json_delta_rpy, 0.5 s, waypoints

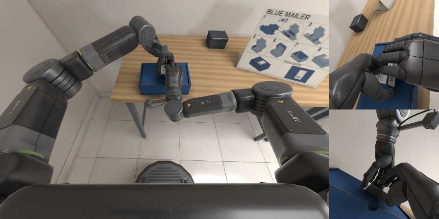R 540 -23 970, 87 2 -50, 50 -3 87, 23, tips 14 26 125, 21 64 126, 4 64 126, -12 65 122, -27 66 109. L 562 0 956, -6 8 -99, -64 76 10, 50, tips 15 -14 124, 21 -78 125, 4 -79 125, -12 -81 122, -27 -83 109. Base. Head 0 55. Camera 88 0 1355, 53 0 -85, 0 -100 0

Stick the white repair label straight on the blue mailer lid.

{"right": {"position": {"x": -15.8, "y": -0.4, "z": 6.0}, "rotation": {"roll": 0.0, "pitch": 0.1, "yaw": 0.0}, "grip": 0.23, "thumb": {"thumb_x": 0.9, "thumb_y": 3.2, "thumb_z": -0.8}, "index": {"index_x": 0.0, "index_y": 1.5, "index_z": 0.0}, "middle": {"middle_x": 0.0, "middle_y": 1.6, "middle_z": 0.0}, "ring": {"ring_x": 0.0, "ring_y": 2.0, "ring_z": 0.0}, "little": {"little_x": 0.0, "little_y": 1.5, "little_z": 0.0}}, "left": {"position": {"x": -1.9, "y": 1.4, "z": -8.3}, "rotation": {"roll": 1.0, "pitch": 0.9, "yaw": 0.0}, "grip": 0.58, "thumb": {"thumb_x": 0.1, "thumb_y": 0.1, "thumb_z": 0.0}, "index": {"index_x": 0.1, "index_y": -7.0, "index_z": 1.1}, "middle": {"middle_x": 0.2, "middle_y": -4.9, "middle_z": 1.9}, "ring": {"ring_x": 0.0, "ring_y": 0.2, "ring_z": 0.0}, "little": {"little_x": 0.0, "little_y": 0.6, "little_z": 0.1}}, "base": {"forward": 0.2, "left": -0.1, "turn_left": 0.0}}
